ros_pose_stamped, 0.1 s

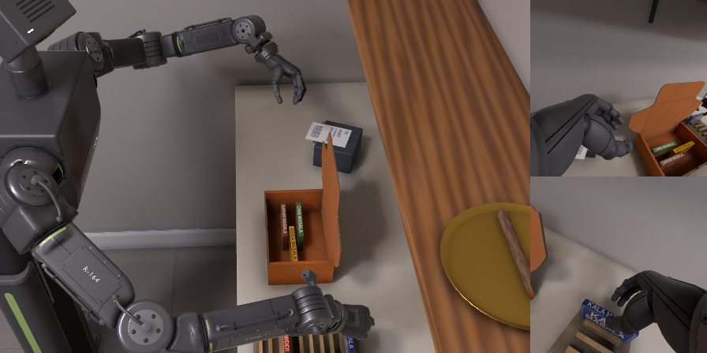R 666 -242 95, -1 34 -94, 100 4 0, 22, tips 12 22 105, 20 56 105, 5 57 105, -8 34 56, -18 33 50. L 547 283 268, -1 -72 -69, -100 -4 5, 26, tips 13 -20 105, 18 -59 105, 3 -58 105, -10 -59 102, -23 -61 92. Base. Camera 499 -944 1230, -1 71 -71, 100 0 -1
right_pose: {position: {x: 0.6664, y: -0.2422, z: 0.0953}, orientation: {x: -0.684, y: -0.709, z: -0.122, w: 0.123}}
right_gripper: {position: 0.0219}
right_thumb: {thumb_x: 0.0121, thumb_y: 0.0219, thumb_z: 0.1046}
right_index: {index_x: 0.0203, index_y: 0.0563, index_z: 0.1051}
right_middle: {middle_x: 0.0052, middle_y: 0.0566, middle_z: 0.1049}
right_ring: {ring_x: -0.0082, ring_y: 0.0336, ring_z: 0.0557}
right_little: {little_x: -0.0181, little_y: 0.0330, little_z: 0.0496}
left_pose: {position: {x: 0.5467, y: 0.2827, z: 0.2676}, orientation: {x: 0.670, y: -0.631, z: 0.265, w: 0.288}}
left_gripper: {position: 0.0259}
left_thumb: {thumb_x: 0.0127, thumb_y: -0.0200, thumb_z: 0.1045}
left_index: {index_x: 0.0176, index_y: -0.0587, index_z: 0.1054}
left_middle: {middle_x: 0.0035, middle_y: -0.0583, middle_z: 0.1053}
left_ring: {ring_x: -0.0105, ring_y: -0.0593, ring_z: 0.1023}
left_little: {little_x: -0.0231, little_y: -0.0608, little_z: 0.0915}
base: {forward: 0.0000, left: 0.0000, turn_left: 0.000}

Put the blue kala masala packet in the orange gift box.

right_pose: {position: {x: 0.6659, y: -0.2415, z: 0.0923}, orientation: {x: -0.685, y: -0.708, z: -0.121, w: 0.121}}
right_gripper: {position: 0.0223}
right_thumb: {thumb_x: 0.0123, thumb_y: 0.0212, thumb_z: 0.1046}
right_ring: {ring_x: -0.0083, ring_y: 0.0335, ring_z: 0.0553}
right_little: {little_x: -0.0179, little_y: 0.0331, little_z: 0.0497}
left_pose: {position: {x: 0.5463, y: 0.2826, z: 0.2678}, orientation: {x: 0.670, y: -0.631, z: 0.265, w: 0.288}}
left_gripper: {position: 0.0260}
left_thumb: {thumb_x: 0.0128, thumb_y: -0.0201, thumb_z: 0.1046}
left_index: {index_x: 0.0176, index_y: -0.0587, index_z: 0.1050}
left_middle: {middle_x: 0.0034, middle_y: -0.0578, middle_z: 0.1053}
left_ring: {ring_x: -0.0105, ring_y: -0.0586, ring_z: 0.1023}
left_little: {little_x: -0.0235, little_y: -0.0606, little_z: 0.0915}
base: {forward: 0.0002, left: -0.0001, turn_left: 0.001}
